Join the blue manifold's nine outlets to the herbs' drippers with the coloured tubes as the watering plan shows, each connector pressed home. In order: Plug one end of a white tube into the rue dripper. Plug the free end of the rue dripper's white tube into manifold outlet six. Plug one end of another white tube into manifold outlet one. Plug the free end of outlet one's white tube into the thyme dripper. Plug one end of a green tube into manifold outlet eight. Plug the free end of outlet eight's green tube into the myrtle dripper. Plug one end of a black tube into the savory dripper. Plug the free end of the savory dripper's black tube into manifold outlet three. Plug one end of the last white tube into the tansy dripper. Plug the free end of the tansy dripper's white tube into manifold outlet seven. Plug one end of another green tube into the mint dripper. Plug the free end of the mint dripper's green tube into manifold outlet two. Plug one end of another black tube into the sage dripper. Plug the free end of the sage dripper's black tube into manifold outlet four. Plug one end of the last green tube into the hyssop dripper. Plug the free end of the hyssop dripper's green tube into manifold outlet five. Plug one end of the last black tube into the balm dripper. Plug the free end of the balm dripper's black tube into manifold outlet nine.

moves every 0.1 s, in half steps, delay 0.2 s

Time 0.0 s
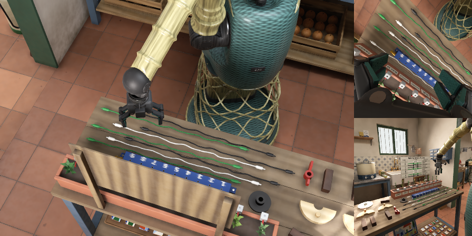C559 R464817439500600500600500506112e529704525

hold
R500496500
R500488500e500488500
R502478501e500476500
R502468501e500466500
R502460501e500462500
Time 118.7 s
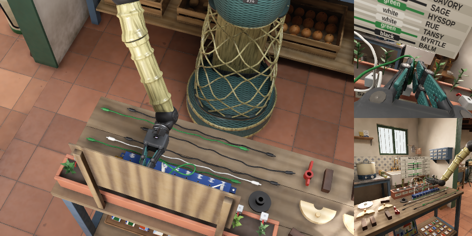C559 R466840402466503406406500534011e454740519

R498514499
R498508499e504494499
R498504499
R500502500
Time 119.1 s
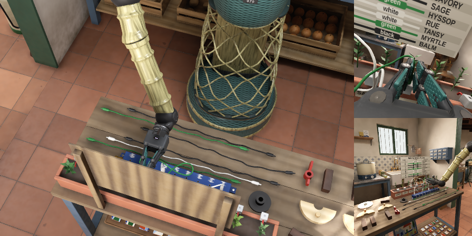C559 R466841402466503406406500534011e455741518

hold
R500502500
hold
hold
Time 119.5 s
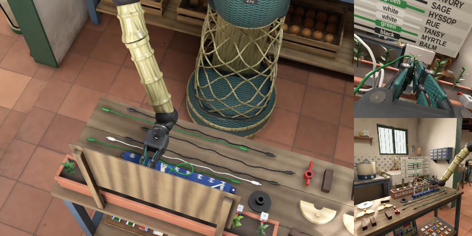C559 R466841402466504406406500534011e455740518

R500502500500500500533
hold
hold
hold
hold
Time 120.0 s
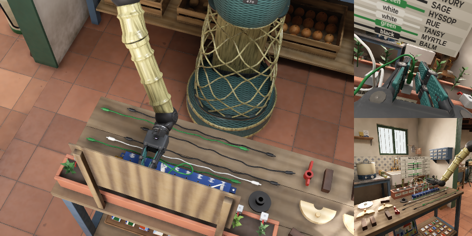C559 R466842402466504406406500534044e455740518

hold
R503500503
R508500524
R517498547502500501500
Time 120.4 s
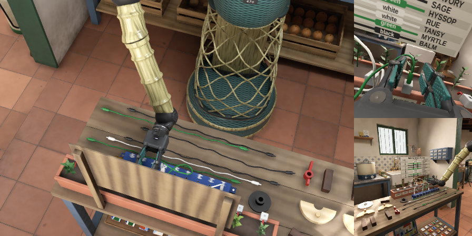C559 R466842402466504406406500534044e455740518

R523496564509496505500e495464519
R526496567516492510500e503448520
R523496553525490513500
R518498538531490515500
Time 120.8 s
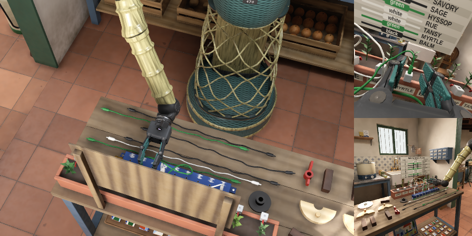C559 R470841415469509405405495531044e453733522

R514500531532488516500
R512500530532486516500
R514498533533486514500e538432518
R517498536533488514500
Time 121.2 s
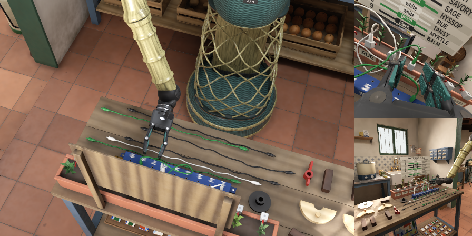C559 R473842423475527407404477519044e458720527

R515498540534488512500
R516500542534486512500
R516500544534484511500
R519498547534484511500e561436518
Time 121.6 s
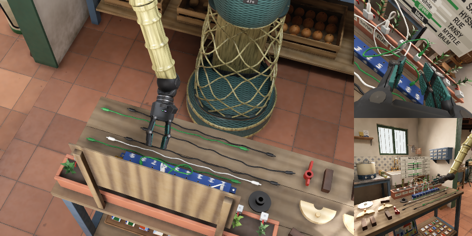C559 R477842432481547414406465501044e467706531

R520496550534484511500
R520494550534484511500
R519494554533482508500
R514494556534482506500
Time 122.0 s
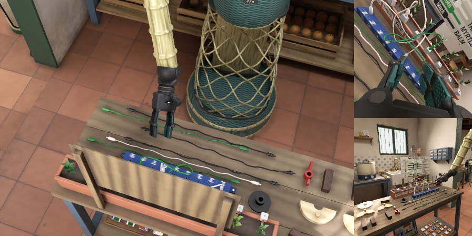C559 R481841443486566427411460480044e479693535

R495492554534480506500
R479490546533478508500
R458490534532478505500
R444492520530478505500
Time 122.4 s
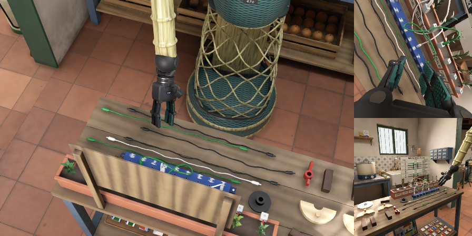C559 R480839454492582443418463457044e485684542

R435490510530476505500
R433492508530474505500
R433492508528474506500e465512508
R431496507528474506500e465518502
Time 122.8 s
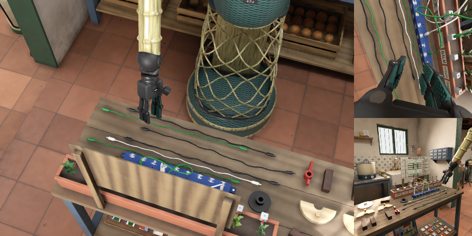C559 R467837458498593462429472435044e479683546

R433506503528474506500e466526489
R438520494525474507500e468536476
R456542486525472507500
R475560482525472507500
